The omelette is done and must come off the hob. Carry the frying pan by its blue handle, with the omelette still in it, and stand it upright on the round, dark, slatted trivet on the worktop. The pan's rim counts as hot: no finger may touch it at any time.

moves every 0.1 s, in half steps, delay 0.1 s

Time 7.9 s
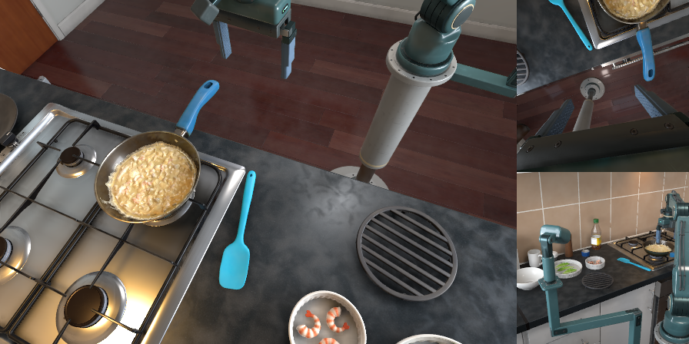C560 R494594360500600500413500549110

hold
R497500500499500502500
R496502499496500502500
R487504500491500505500
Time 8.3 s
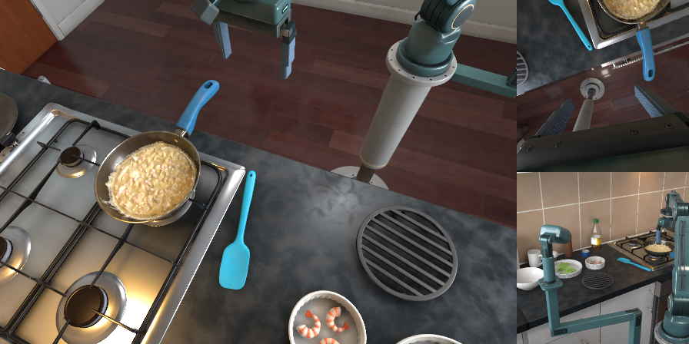C560 R493594360500600500413500549110

R477506499484498507500
R462510499477498512500
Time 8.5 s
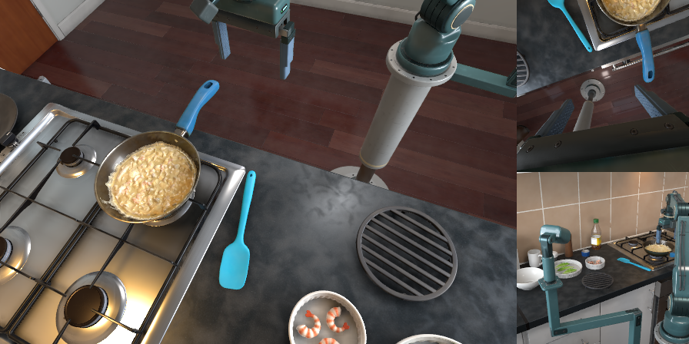C560 R492594360499600498413500549110

R448516501473498514500
R431522502469498516500
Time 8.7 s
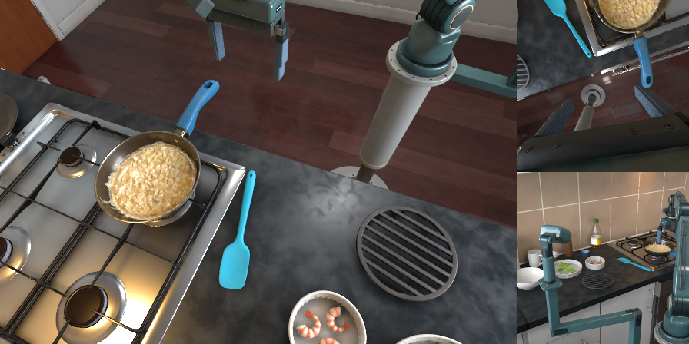C560 R489595360495599491412500548110

R417528504468498517500
R408532505465498518500
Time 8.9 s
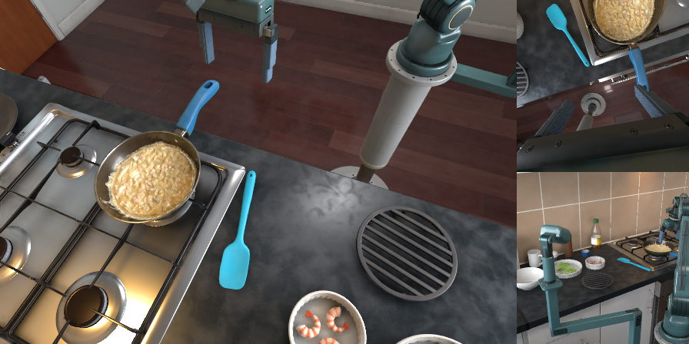C560 R483597360491598481412501547110

R408534505463496519500
R411538504463496519500
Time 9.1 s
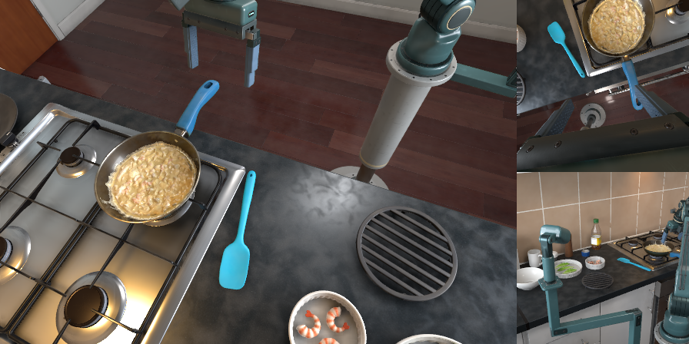C560 R475600360485594470412501547110

R417542504466498519500
R431544502470498517500
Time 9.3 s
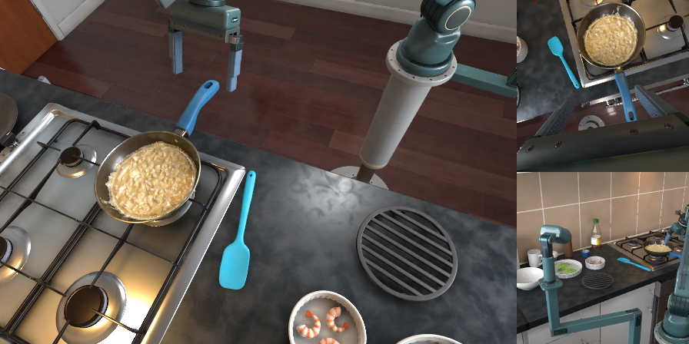C560 R466603361480589459411501545110

R445544504472498516500
R463540501477498512500
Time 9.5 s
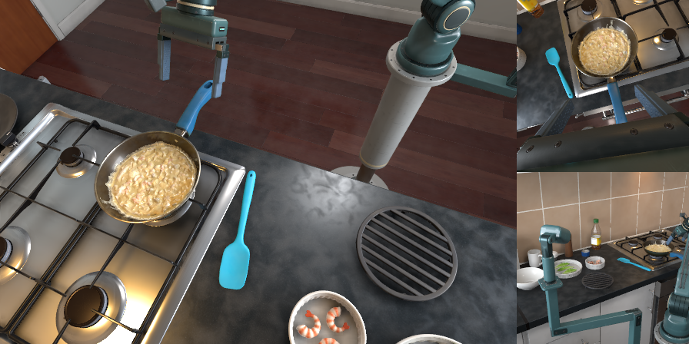C560 R459607361476583450411501545110

R479532501481500510500
R491522498489500507500
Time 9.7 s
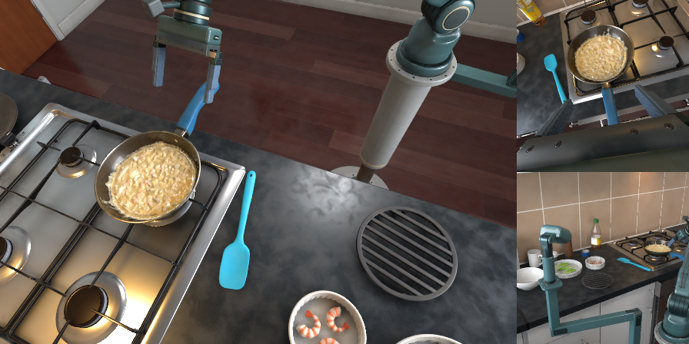C560 R455611361473577443410500544110

R497514500495500503500
R498506499
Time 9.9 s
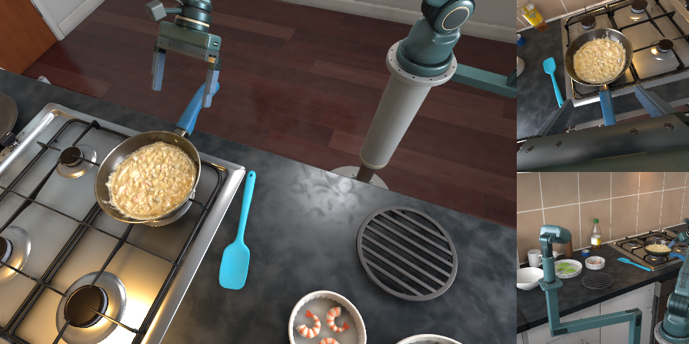C560 R454614361470574439410500544110

hold
hold
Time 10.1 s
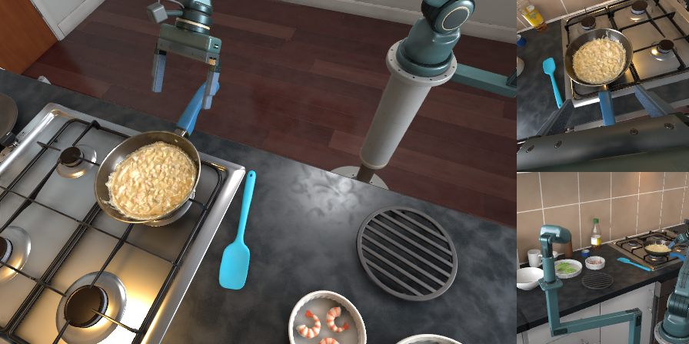C560 R454615361470573439410500544110

R500500500500500500460
R500504500500500500460
R501510498500500500460
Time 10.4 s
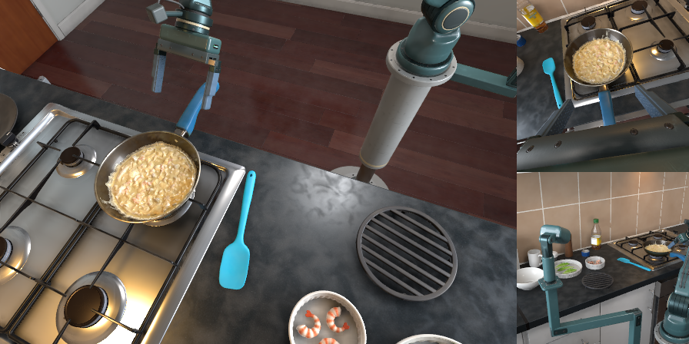C560 R453615361470573439410500544110

R501526498500498500500
R501544496500498500469
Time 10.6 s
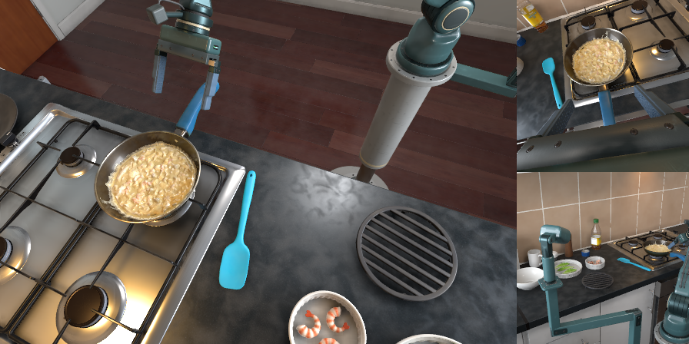C560 R454615361470573439410500544097

R498562496
R498570496
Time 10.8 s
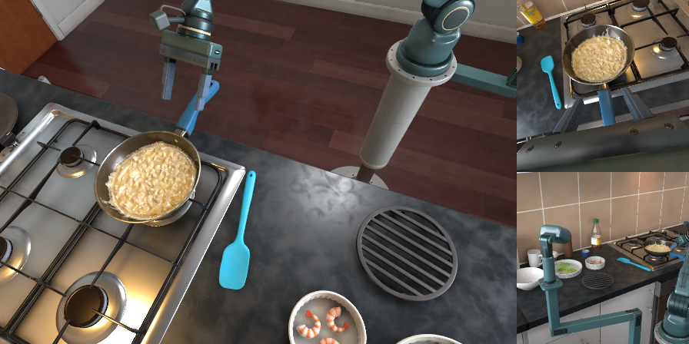C560 R454619361471573439410500543070

R498566499
R500558500
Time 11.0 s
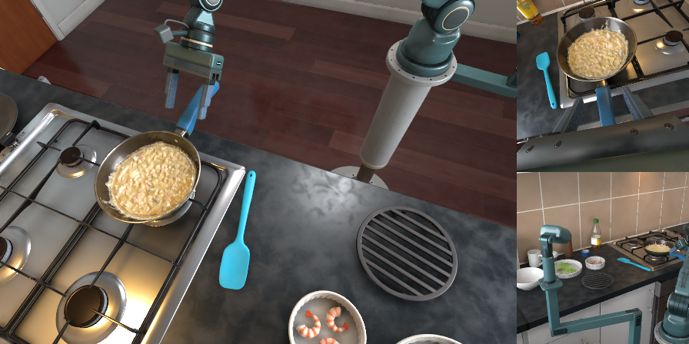C560 R453625360471573439410500543066

R501544498
R500532500
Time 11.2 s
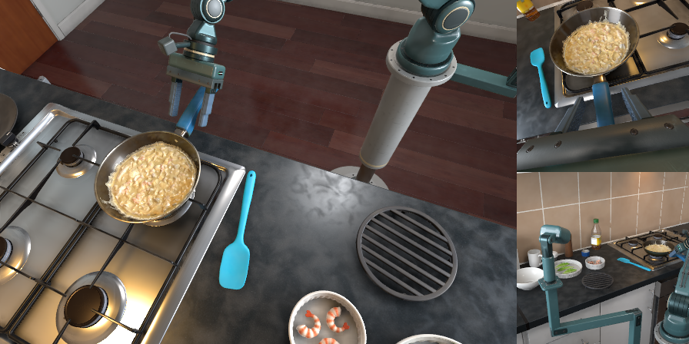C560 R453631360471573439410500543066

R500518500
R500510500
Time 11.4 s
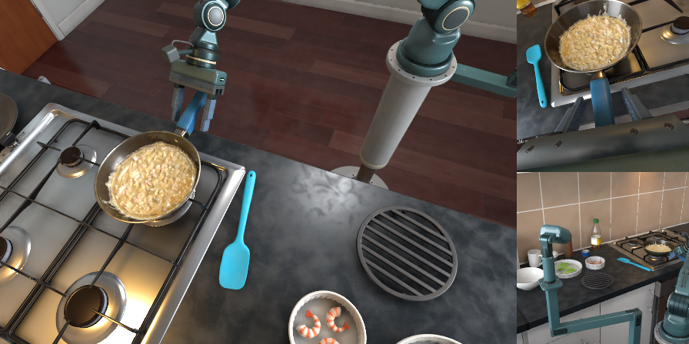C560 R453635360471573439410500543066

hold
hold
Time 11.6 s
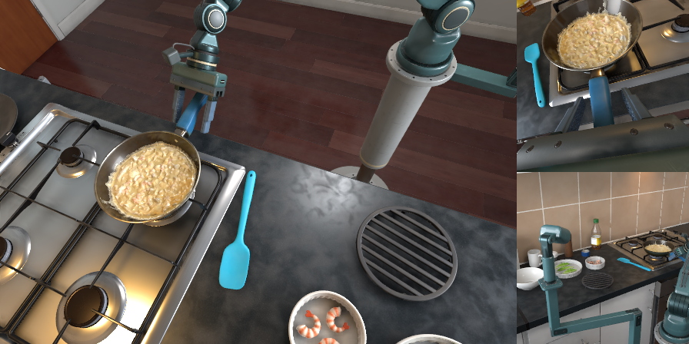C560 R453636360471573439410500543066

hold
R500500500500500500460
R500500500500500500460
R500500500500500500460
hold
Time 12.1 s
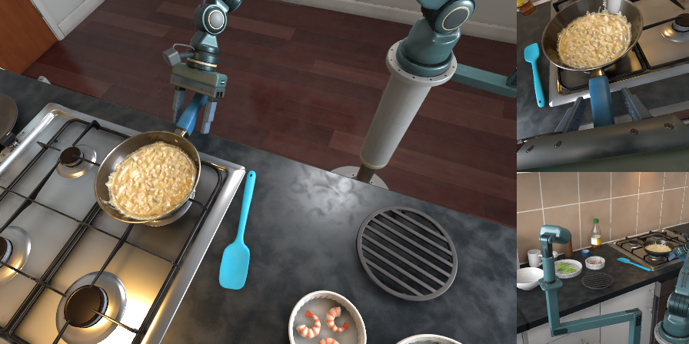C560 R453636360471573439410500543066

hold
R500500500500500500460
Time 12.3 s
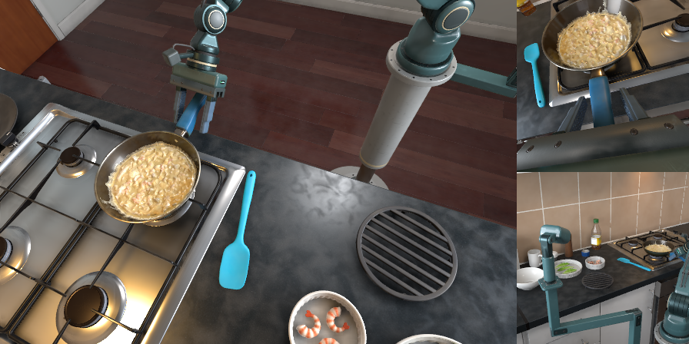C560 R453636360471573439410500543049

R500500500500500500471
hold
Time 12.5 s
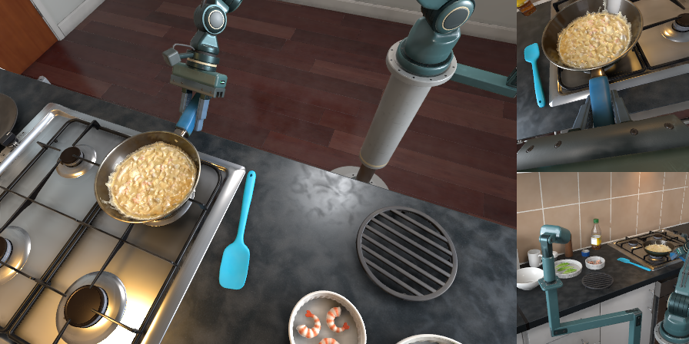C560 R453636360471573439410500543029

R500498500
R500492500
R500484500
R499470502
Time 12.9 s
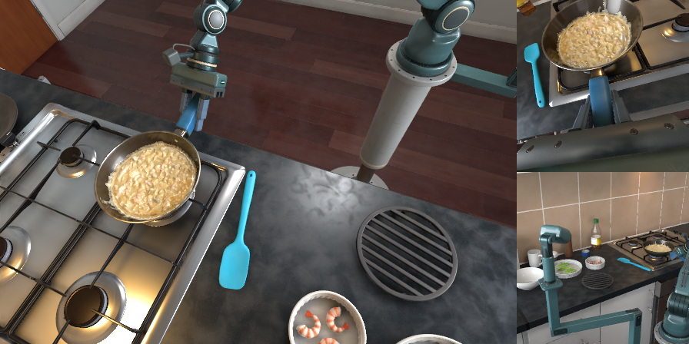C560 R453636360471573439410500543029

R499460502
R497450500
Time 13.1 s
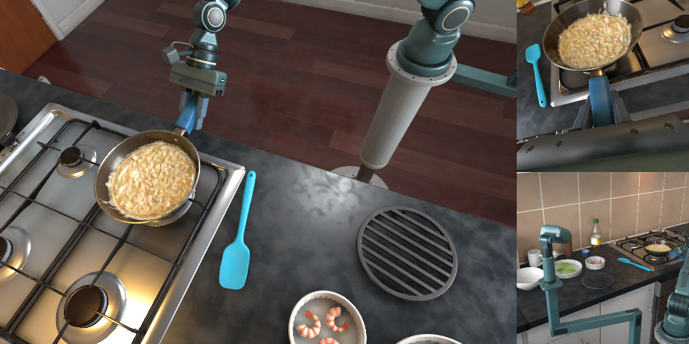C560 R454634360471574439410500543029

R498450496
R498456499
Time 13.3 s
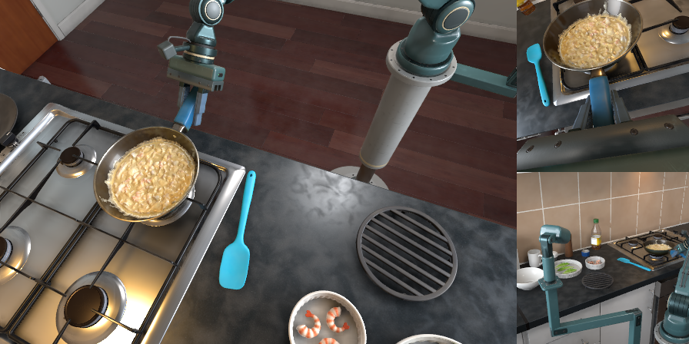C560 R454630360472576441410500543029

R499470502
hold
